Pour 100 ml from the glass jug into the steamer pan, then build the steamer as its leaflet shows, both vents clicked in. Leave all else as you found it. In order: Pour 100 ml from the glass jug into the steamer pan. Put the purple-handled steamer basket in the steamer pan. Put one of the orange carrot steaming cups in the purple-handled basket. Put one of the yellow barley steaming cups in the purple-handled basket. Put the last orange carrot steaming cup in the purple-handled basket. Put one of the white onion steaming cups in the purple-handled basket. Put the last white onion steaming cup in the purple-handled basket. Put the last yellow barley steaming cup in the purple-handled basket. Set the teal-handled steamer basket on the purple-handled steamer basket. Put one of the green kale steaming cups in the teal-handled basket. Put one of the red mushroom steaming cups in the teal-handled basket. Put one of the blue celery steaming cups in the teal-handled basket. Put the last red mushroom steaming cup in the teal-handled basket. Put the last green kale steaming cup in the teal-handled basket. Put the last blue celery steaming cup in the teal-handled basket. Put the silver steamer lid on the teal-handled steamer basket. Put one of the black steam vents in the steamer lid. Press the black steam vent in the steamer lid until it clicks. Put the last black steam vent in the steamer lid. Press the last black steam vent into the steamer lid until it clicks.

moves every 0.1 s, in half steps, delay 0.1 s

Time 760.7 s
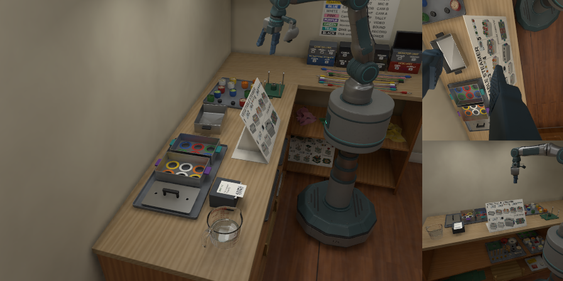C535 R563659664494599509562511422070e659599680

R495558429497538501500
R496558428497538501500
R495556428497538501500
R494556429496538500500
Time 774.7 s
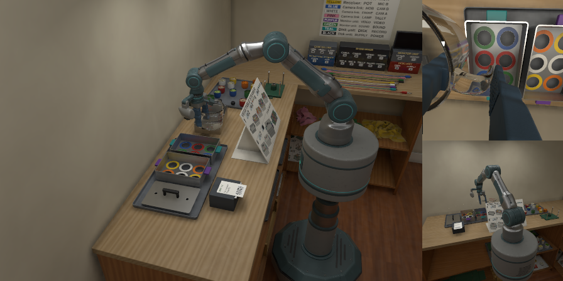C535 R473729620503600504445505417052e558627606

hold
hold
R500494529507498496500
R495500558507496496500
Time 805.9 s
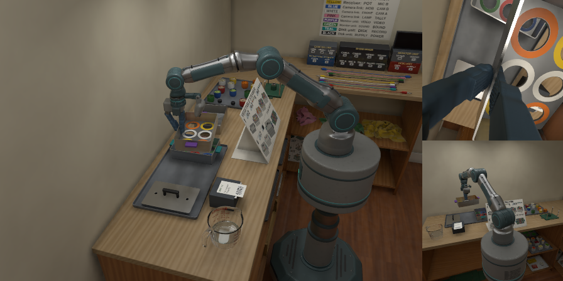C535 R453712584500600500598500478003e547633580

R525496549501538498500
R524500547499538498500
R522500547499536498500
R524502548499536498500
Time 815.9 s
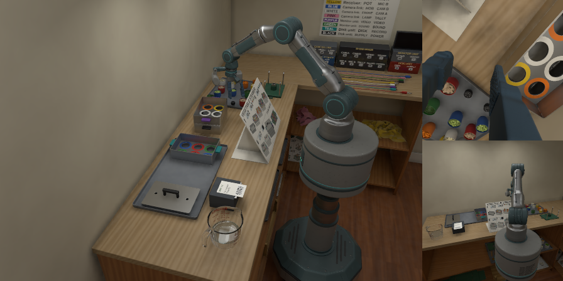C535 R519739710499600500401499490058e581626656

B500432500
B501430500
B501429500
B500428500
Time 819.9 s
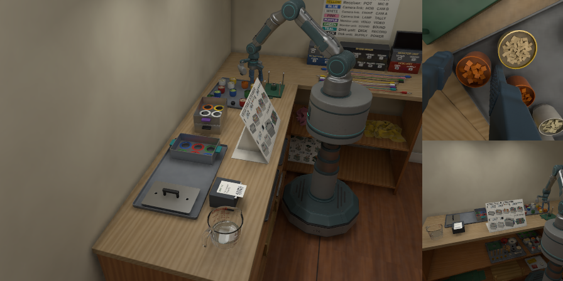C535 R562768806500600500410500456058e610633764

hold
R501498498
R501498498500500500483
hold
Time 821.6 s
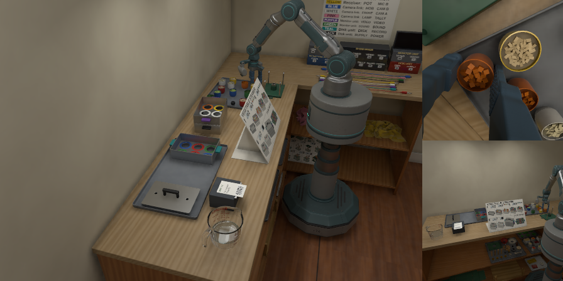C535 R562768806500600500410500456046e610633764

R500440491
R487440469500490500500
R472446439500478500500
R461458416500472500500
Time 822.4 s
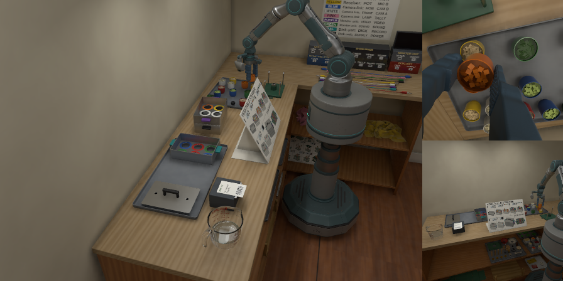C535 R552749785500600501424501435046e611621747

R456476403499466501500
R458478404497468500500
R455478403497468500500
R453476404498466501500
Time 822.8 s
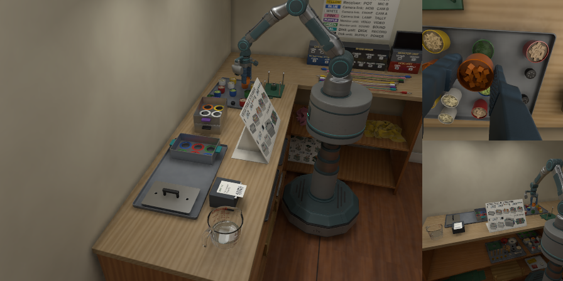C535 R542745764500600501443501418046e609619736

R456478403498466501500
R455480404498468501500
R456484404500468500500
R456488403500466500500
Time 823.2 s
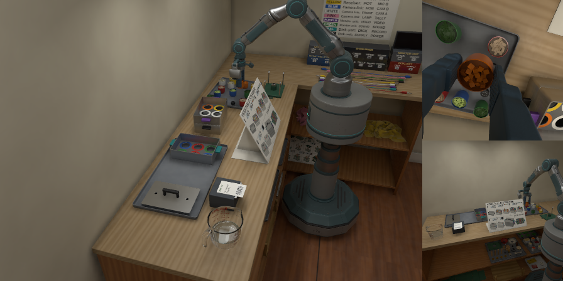C535 R531741744500600500465500406046e605619726

R457490404498466501500
R455492403498468500500
R454494404498468500500
R454498404498466502500
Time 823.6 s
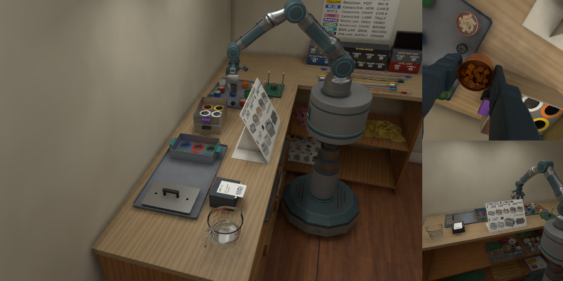C535 R521739723500600501489501401046e600622716

R456498404498466502500
R457498405498468500500
R455498403498468500500
R456498404500468502500
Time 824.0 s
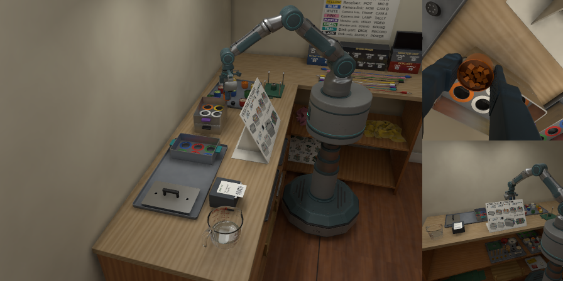C535 R511739702500600500514500401046e594629706

R457496405500466502500
R456496405498466501500
R456498408497468501500
R464498422499474502500
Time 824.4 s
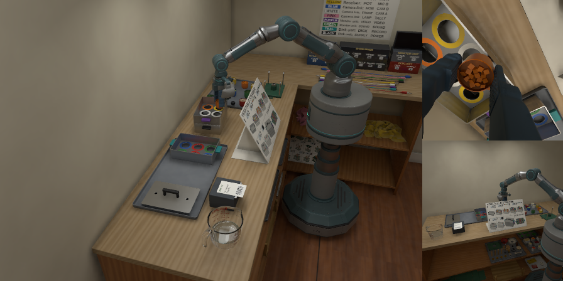C535 R500739681500600500539500408046e588639696

R474496440499480502500
R488496468499488502500
hold
hold
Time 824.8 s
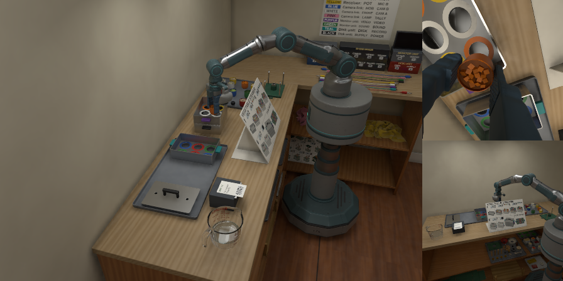C535 R494739667500600500552500415046e584649689

hold
hold
hold
R505496503
R504496505
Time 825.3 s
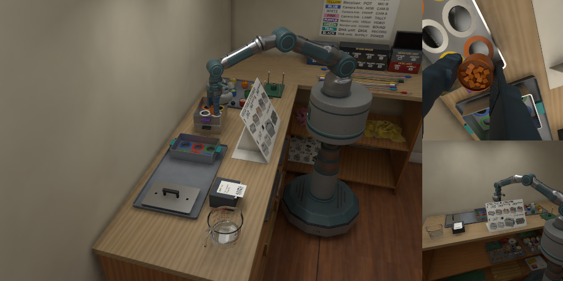C535 R494739668500600500552500415046e584649689

R504496505
hold
hold
R504498509
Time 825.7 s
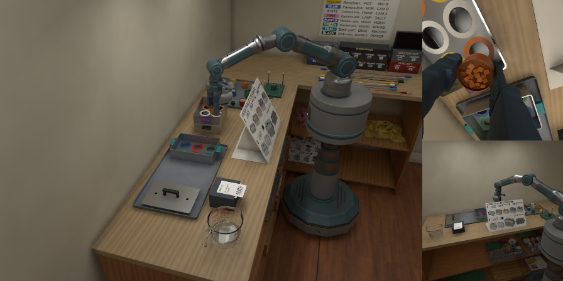C535 R494739668500600500552500415046e584648689

R504500519
R504504519
R504514512
R504542505
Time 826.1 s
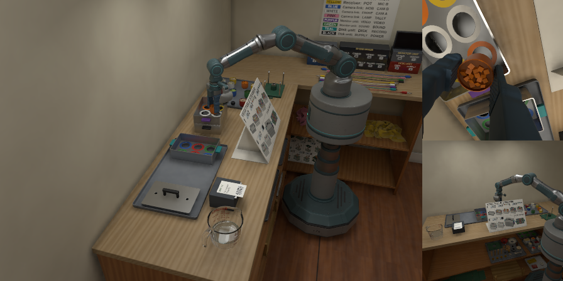C535 R494740671500600500552500415046e584648691

R503562502
R502558501
R503538502
R503522502
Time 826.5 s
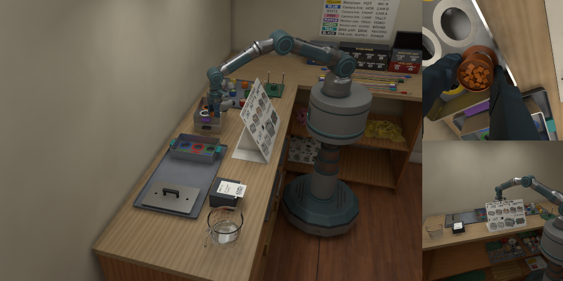C535 R494752671500600500552500415046e581652690

R503514502
R503506502
hold
hold
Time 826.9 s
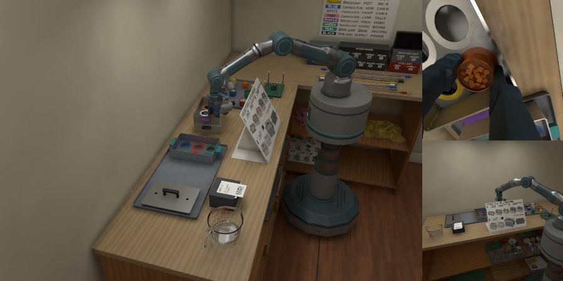C535 R494755671500600500552500415046e581654690

R502498501500500500510
R502498501500500500509
hold
hold
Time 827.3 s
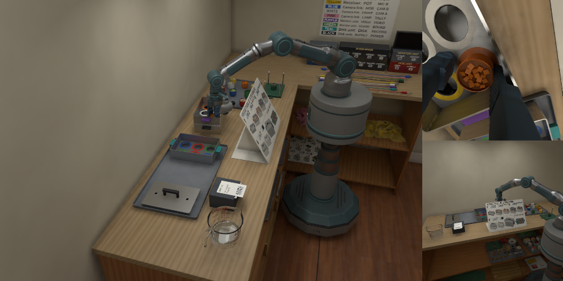C535 R494756671500600500552500415056e581654690

R504494500
R504490500
R504468500
R504436500
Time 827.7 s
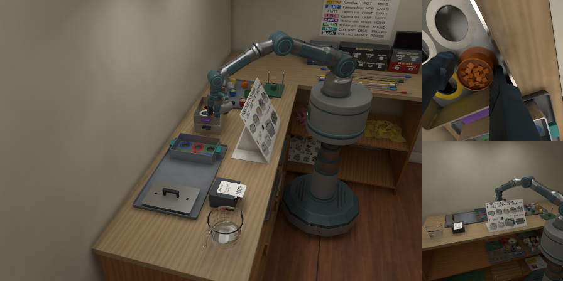C535 R494755671500600500552500415055e581654690

R505412508
R509404520500496500500
R515422547499492497503
R525456580499492497500
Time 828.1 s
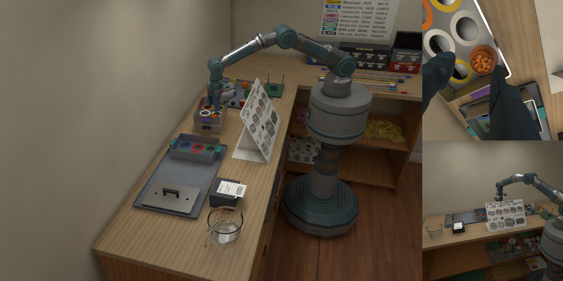C535 R495737674499600500554500416055e585646692

R529484604500492500500
R532494609500492500500
R531498608500492500500
R531504607500492500500
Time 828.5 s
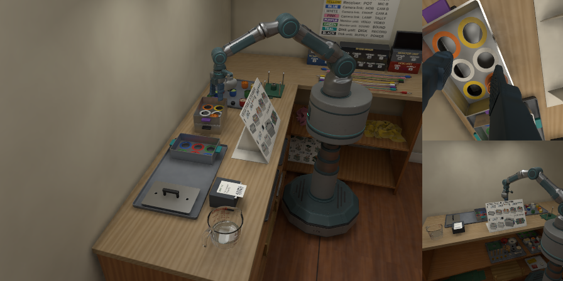C535 R501734695500600499559500419058e589636702

R531508609501490498500
R532510609501490498500
R532514609500492500500
R533518607502492501500
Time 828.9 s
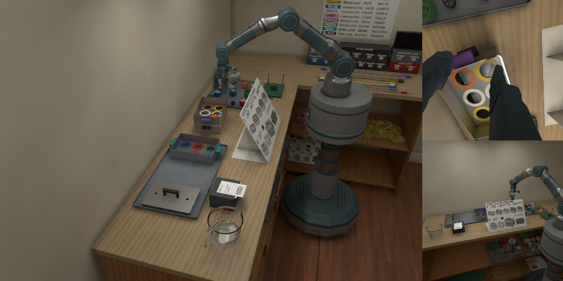C535 R507736718500600499565499424058e593631713

R531520607503492500500
R531520606501492499500
R531522605500492500500
R530522607500492500500
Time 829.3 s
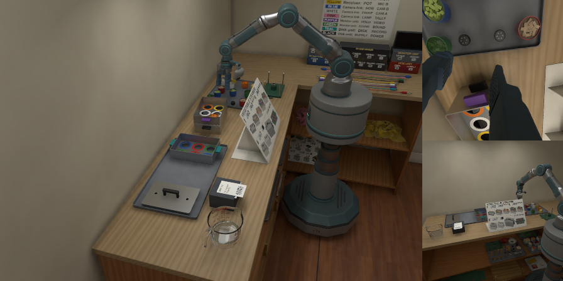C535 R514741741500600499569499428058e595629724

R530522606503492500500
R530522605503492500500
R531522603500492500500
R531522605500492500500
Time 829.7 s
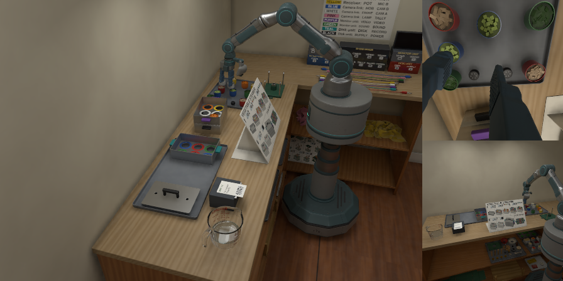C535 R520747764500600499574499433058e596631736

R531522607501492501500
R529520604503492500500
R530520602502492499500
R530522604500492500500
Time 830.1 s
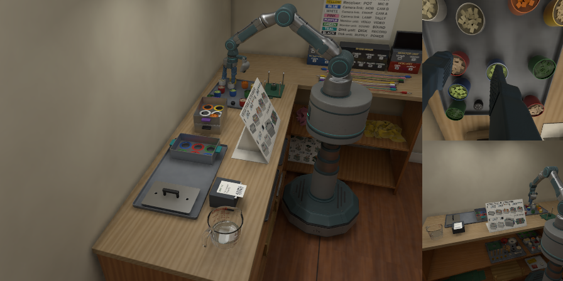C535 R526752787500600499578499437058e597636748

R531522605501492502500
R530522603503492500500
R527518592503492500500
R522516575503494500500
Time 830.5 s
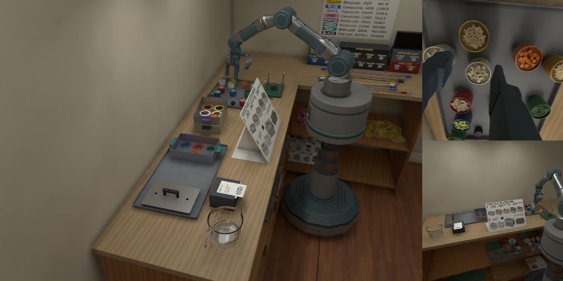C535 R532757810500600499582499442058e599643761

R514508549503496501500
R508502519
hold
R501496497500500500500
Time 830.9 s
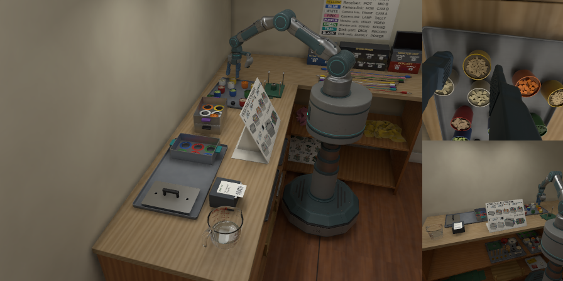C535 R535759819500600500583500444058e600648767

hold
hold
R503504493
R501514490
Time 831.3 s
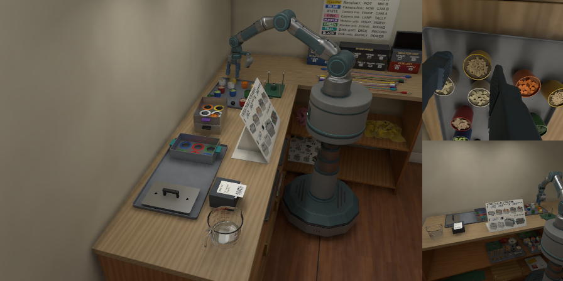C535 R535759819500600499583500444058e600649767

R500530493
R499542496
R501538497
R499522498
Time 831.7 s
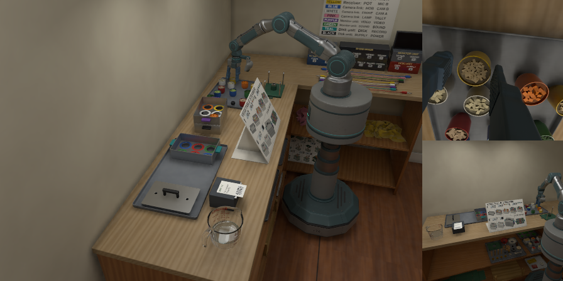C535 R534767818500600499583499445058e599652768

R502508499
hold
hold
R501496497503500501483
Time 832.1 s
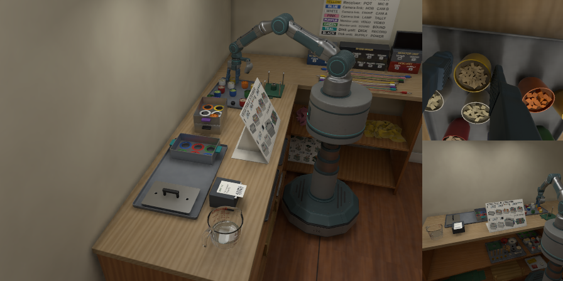C535 R534769818500600499583500444058e598654768

hold
R501496497500500500500
hold
hold
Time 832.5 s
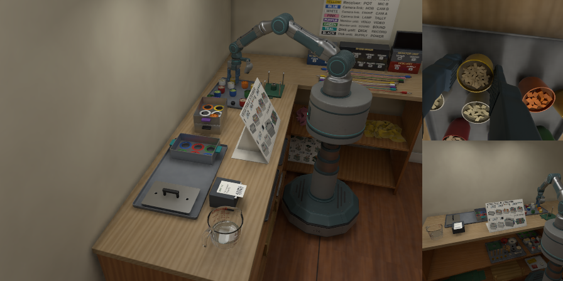C535 R534769818500600500583500444046e598654768

R503496498500500500493
R502496496500500500504
hold
R501498497
hold
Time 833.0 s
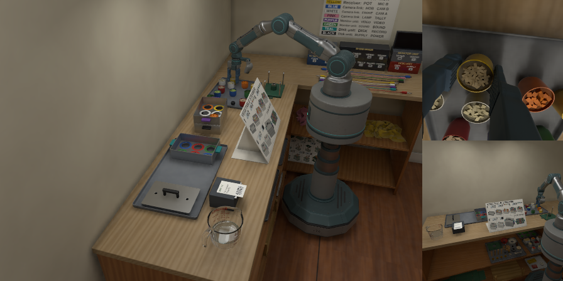C535 R534769818500600500583500444046e598654768

hold
R502480499
R502460499
R501444497
R501440490
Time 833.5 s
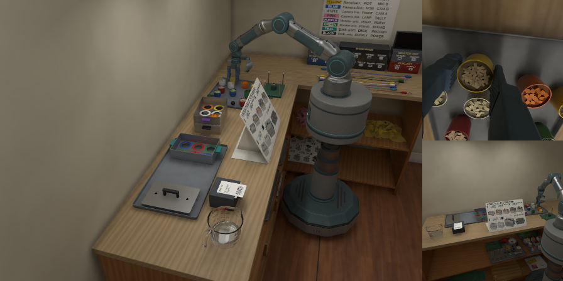C535 R534765818500600500583500445046e599652767

R491440465500490500500
R483444434500480500500
R478458408500472500500
R475470397500468500500
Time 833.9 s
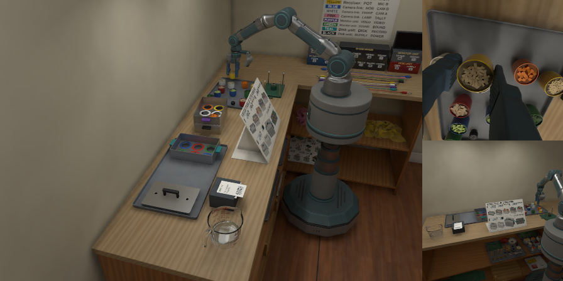C535 R532754811500600500587500451046e600643762

R473476395500468500500
R473476397500468500500
R475476397498468501500
R475478395498468501500
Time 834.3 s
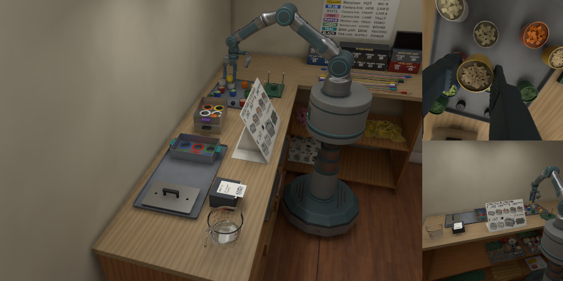C535 R526748790500600501596500473046e599635750

R474478395500468500500
R472478395500468500500
R473476396498468500500
R475478397498468500500
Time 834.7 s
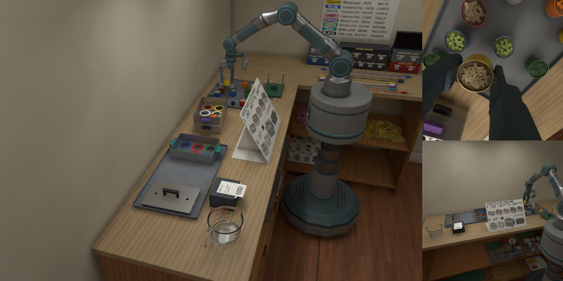C535 R520744767500600501600500496046e597631738

R473478397498468500500
R473480397498468500500
R474484397500468500500
R474488396500468500500
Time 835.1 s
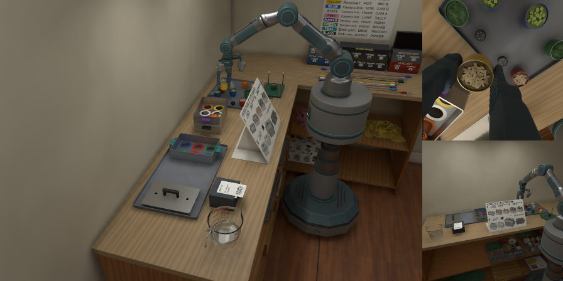C535 R514740745500600500598500521046e595629727

R474492395498468499500
R474496398497468501500
R478496413499474502500
R484496432499480502500
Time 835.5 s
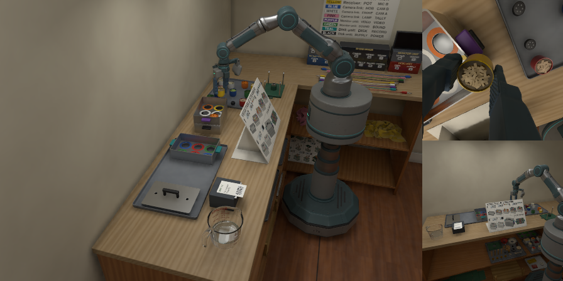C535 R507739722500600500590499544046e592631716

R492496464497488501500
R499496490
hold
hold
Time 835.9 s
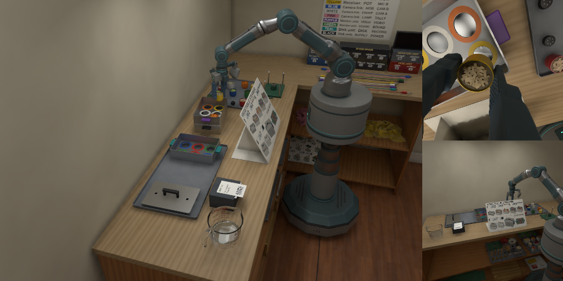C535 R505739713500600500585500552046e591633712

R502522501
R500548500
R502560501
R502554501
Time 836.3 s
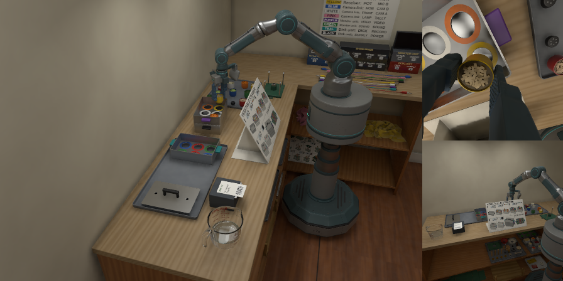C535 R505744713500600500585500552046e589635712

R503540502
R503526502
R503514502
R503510502
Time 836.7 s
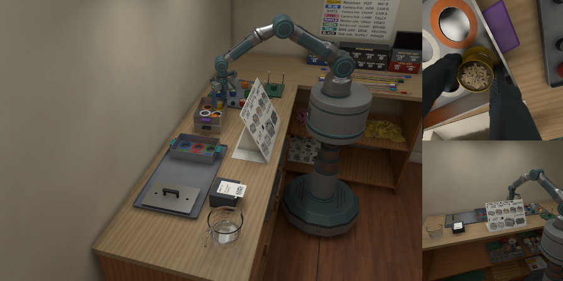C535 R504754713500600500585500552046e586640712

R502504501
hold
hold
R504498500500500500510
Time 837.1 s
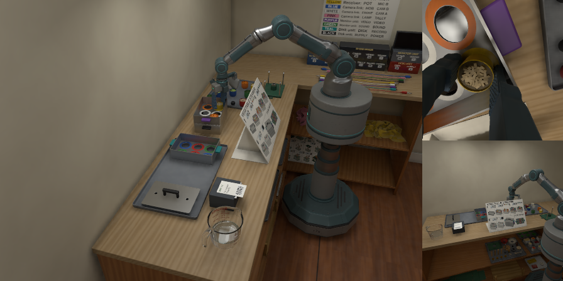C535 R504756713500600500585500552046e585641712

R504498500500500500509
hold
hold
R502496501
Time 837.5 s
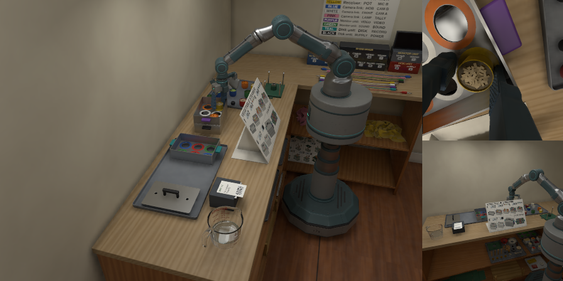C535 R505756713500600500585500552055e586640712

R503492502
R503482502
R503452502
R506424506
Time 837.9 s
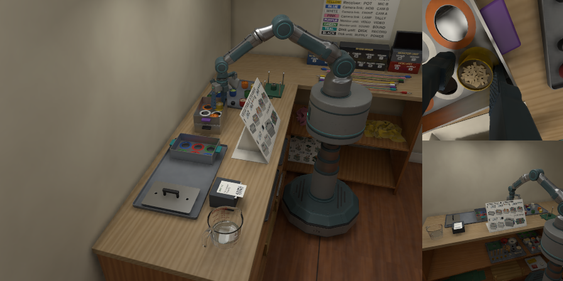C535 R505754713500600500585500552055e586640712

R518416528500502500500
R532424555500506500503
R541442579500508500500
R548460591500510500500
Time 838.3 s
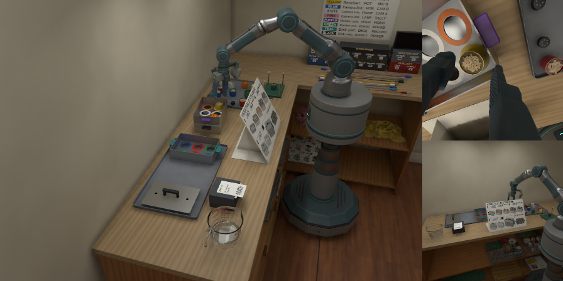C535 R508739719500600500586500550055e593630714

R552486594500510500500
R553506595501510498500
R552520595501510498500
R551526595500510500500
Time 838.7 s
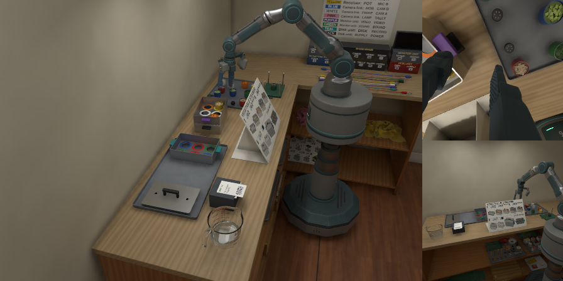C535 R518735739499600500590501544058e600623724

R553528594500510500500
R553530592503510499500
R552530592503510499500
R551530592502510501500
